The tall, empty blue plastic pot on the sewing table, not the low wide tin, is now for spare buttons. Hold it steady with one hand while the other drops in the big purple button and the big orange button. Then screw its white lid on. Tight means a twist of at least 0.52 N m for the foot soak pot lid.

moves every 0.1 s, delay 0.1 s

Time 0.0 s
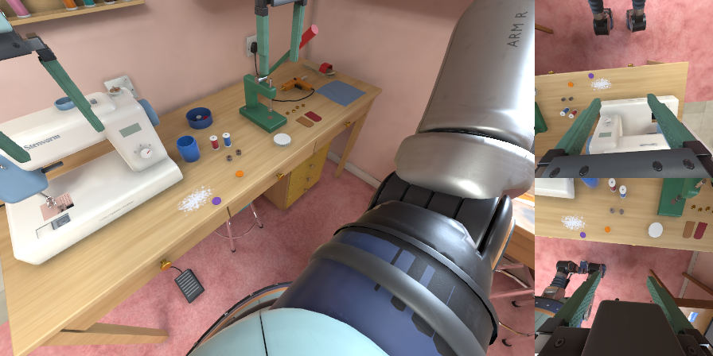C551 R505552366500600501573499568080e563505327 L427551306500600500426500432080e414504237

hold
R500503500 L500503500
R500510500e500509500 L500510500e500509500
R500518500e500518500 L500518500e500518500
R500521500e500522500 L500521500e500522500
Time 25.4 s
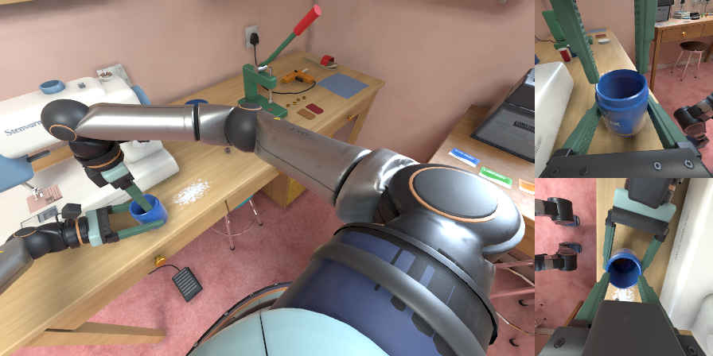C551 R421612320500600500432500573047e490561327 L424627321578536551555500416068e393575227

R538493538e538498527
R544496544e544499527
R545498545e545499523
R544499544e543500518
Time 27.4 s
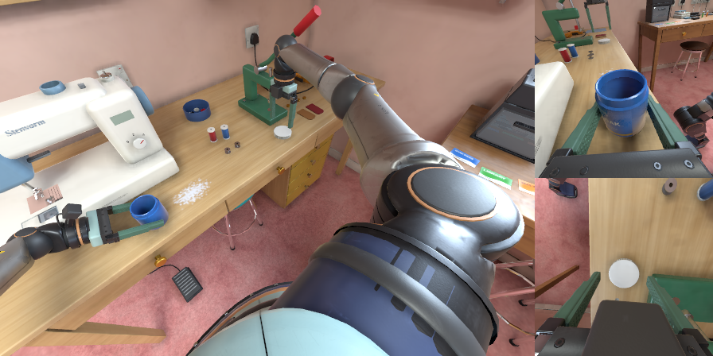C551 R513618410500600499432501573080e542558345 L424627321578536551555500416068e393575227

R502502503
R500500501501500500500
hold
R500502500
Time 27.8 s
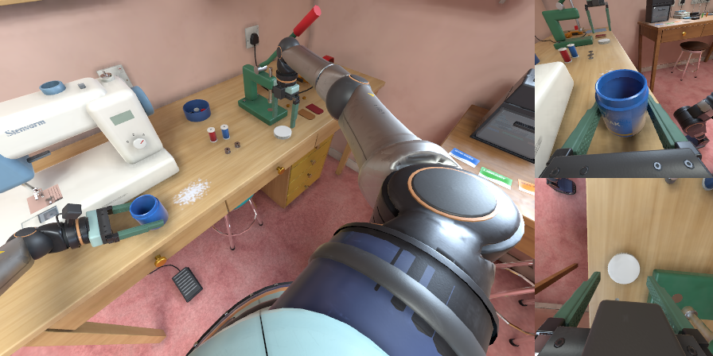C551 R514619412500600500431500573080e540558346 L424627321578536551555500416068e393575227

R500510500
R499519500
R499525500501500500500
R499525500
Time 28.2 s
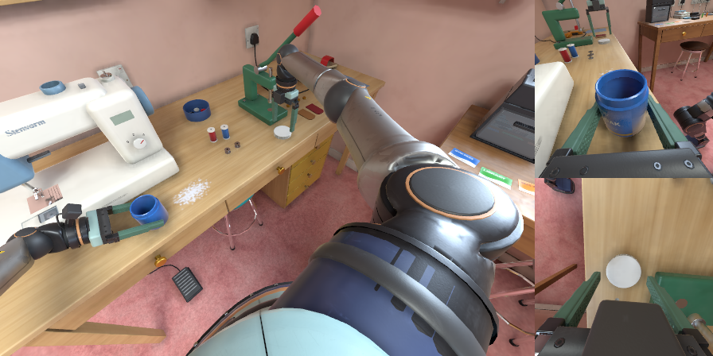C551 R514625412500600500432500573080e539560345 L424627321578536551555500416068e393575227

R500520500
R499514500
R500507501
hold
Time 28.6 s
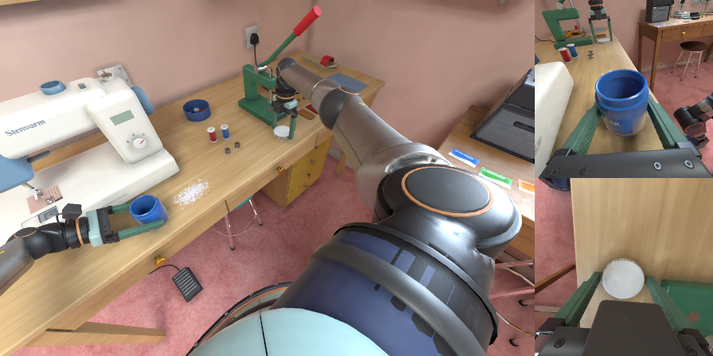C551 R514633412500600500431500573080e537563345 L424627321578536551555500416068e393575227

R500500500
R500500500500500500460
R500500500500500500460
R500500500500500500460
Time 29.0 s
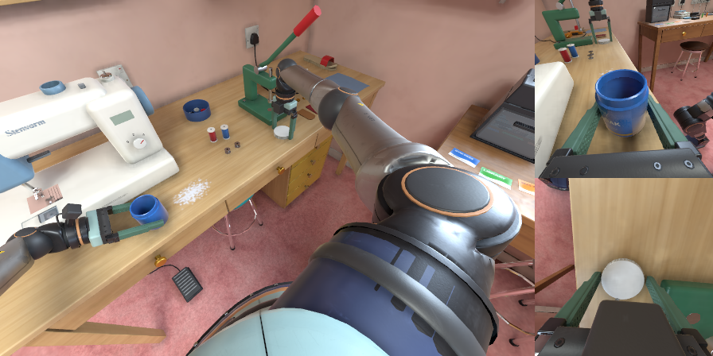C551 R514633412500600501431499573074e537564345 L424627321578536551555500416068e393575227

R500500500500500500460
R500500500500500500490
R500500500500500500490
R500500500500500500490
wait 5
R497489497
R493476493500498500500
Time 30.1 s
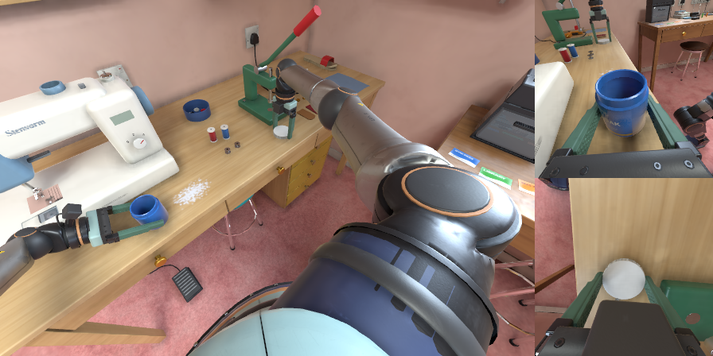C551 R514633412500600501431499573068e536564345 L424627321578536551555500416068e393575227

R485466484500493500500e524488502
R475461475499489500500e521485501
R468463467499486500500
R463468463499484500500
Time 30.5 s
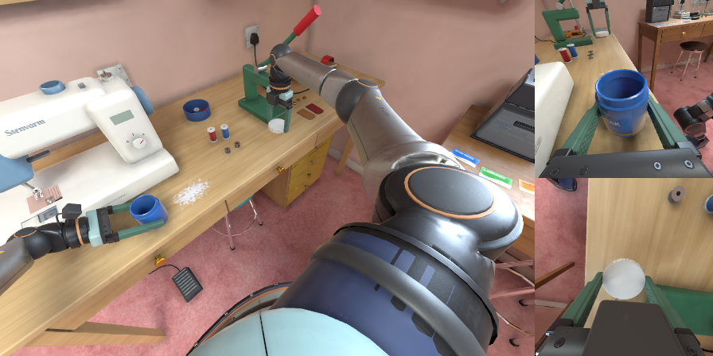C551 R507620405500600501425499566068e546559345 L424627321578536551555500416068e393575227

R460474461499483500500
R458479459499482500500
R458484458499483500500
R457486457499483500500
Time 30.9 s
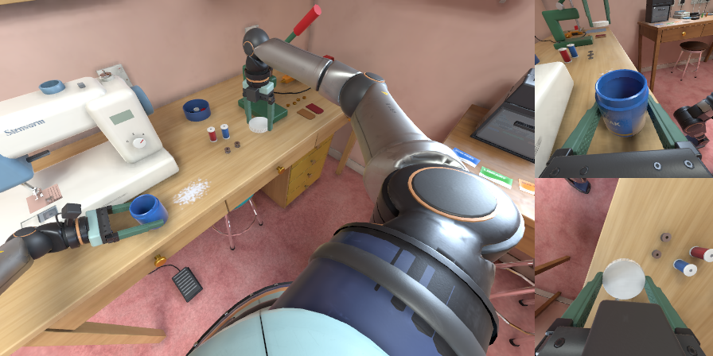C551 R490608388500600501411500545068e546557345 L424627321578536551555500416068e393575227

R457489458500483500500
R456491457500482500500e474497500
R457493457499483500500e470496499
R456495457499483500500
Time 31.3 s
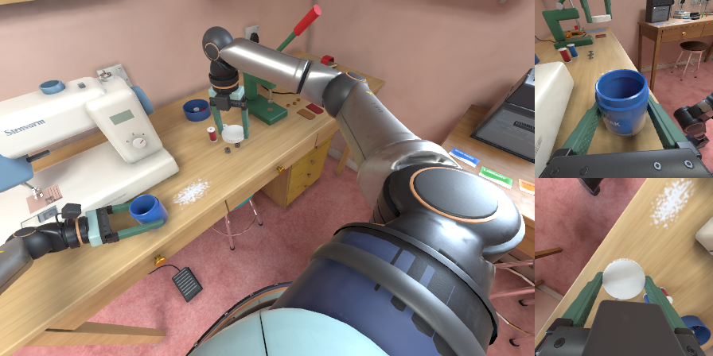C551 R473603372500600501403500524068e536556346 L424627321578536551555500416068e393574227

R456497457500483500500
R457499456500483500500
R456501456500483500500
R456503457499483501500
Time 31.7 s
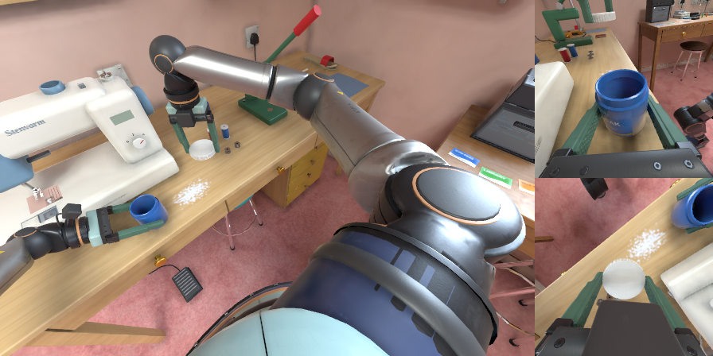C551 R451601350501600500400501494068e520556344 L424627321578536551555500416068e393575227

R456505457499483501500
R457508456500483501500e459498480
R458512458500484500500
R461515462500485501500
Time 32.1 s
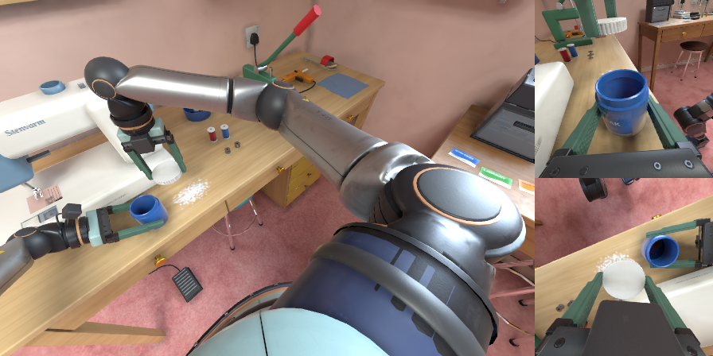C551 R432604331500600500405500469068e502556336 L425627321578536551555500416068e393575227

R471516472500490501500
R482514481500494501500
R491508491
hold
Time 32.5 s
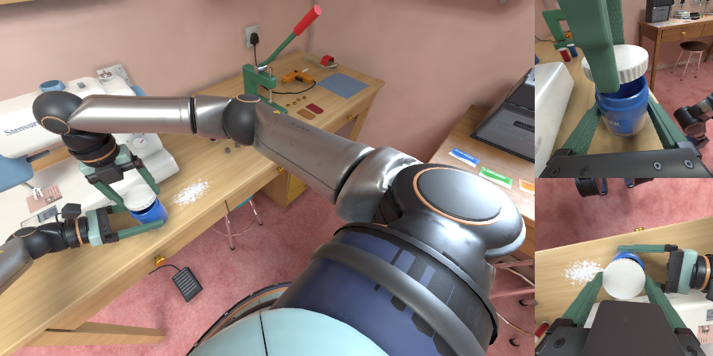C551 R419610319500600500411500454068e489558327 L424627321578536551555500416068e393574227

R500500500
hold
R501501500499500501500
R502504501497500505500
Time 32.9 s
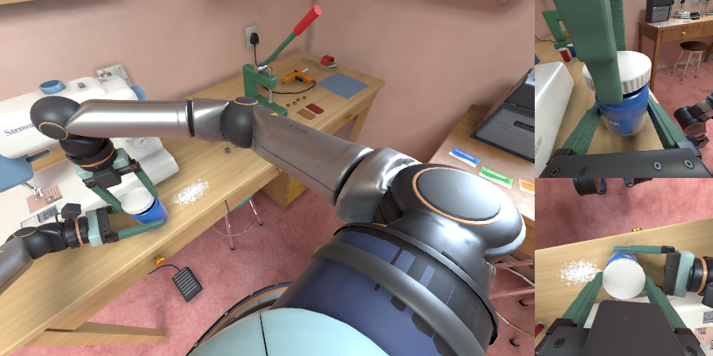C551 R418610318500600500412500453068e489558326 L424627321578536551555500416068e393574227

R504507502495500510500
R503508502495500509500
R501506500497500504500
R497504498499500501500
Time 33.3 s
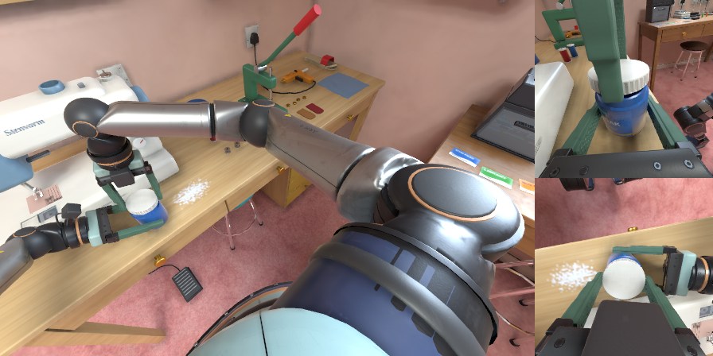C551 R419613318488599494412487454068e496562331 L424627321578536551555500416068e393575227

R495503497500500500500
R497503498501500497500
R498503499503500495500
R500504500504500494500
